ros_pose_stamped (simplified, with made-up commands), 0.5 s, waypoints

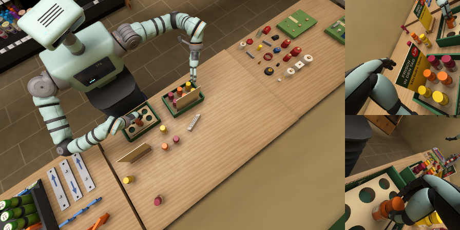R 380 27 111, 0 1 -100, -19 98 1, 28, tips 14 16 104, 18 57 105, 3 55 105. L 379 419 243, 0 0 -100, -81 58 0, 81, tips 13 31 89, 18 -110 90, 3 -111 91. Base. Camera 743 86 956, -30 14 -95, 58 81 -6
right_pose: {position: {x: 0.3797, y: 0.0274, z: 0.1111}, orientation: {x: 0.097, y: -0.995, z: -0.004, w: 0.001}}
right_gripper: {position: 0.0275}
right_thumb: {thumb_x: 0.0138, thumb_y: 0.0159, thumb_z: 0.1042}
right_index: {index_x: 0.0179, index_y: 0.0565, index_z: 0.1055}
right_middle: {middle_x: 0.0034, middle_y: 0.0555, middle_z: 0.1052}
left_pose: {position: {x: 0.3792, y: 0.4189, z: 0.2428}, orientation: {x: 0.458, y: -0.889, z: 0.000, w: 0.002}}
left_gripper: {position: 0.0806}
left_thumb: {thumb_x: 0.0128, thumb_y: 0.0312, thumb_z: 0.0890}
left_index: {index_x: 0.0176, index_y: -0.1099, index_z: 0.0898}
left_middle: {middle_x: 0.0031, middle_y: -0.1108, middle_z: 0.0912}
base: {forward: 0.0000, left: 0.0000, turn_left: 0.000}

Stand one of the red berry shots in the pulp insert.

right_pose: {position: {x: 0.4498, y: 0.0668, z: 0.1504}, orientation: {x: -0.120, y: -0.993, z: -0.002, w: -0.001}}
right_gripper: {position: 0.0543}
right_thumb: {thumb_x: 0.0125, thumb_y: 0.0061, thumb_z: 0.1043}
right_index: {index_x: 0.0179, index_y: 0.0724, index_z: 0.1053}
right_middle: {middle_x: 0.0034, middle_y: 0.0722, middle_z: 0.1050}
left_pose: {position: {x: 0.3792, y: 0.4189, z: 0.2429}, orientation: {x: 0.458, y: -0.889, z: 0.000, w: 0.002}}
left_thumb: {thumb_x: 0.0131, thumb_y: 0.0307, thumb_z: 0.0892}
left_index: {index_x: 0.0182, index_y: -0.1100, index_z: 0.0898}
left_middle: {middle_x: 0.0030, middle_y: -0.1110, middle_z: 0.0911}
base: {forward: 0.0000, left: -0.0002, turn_left: 0.000}
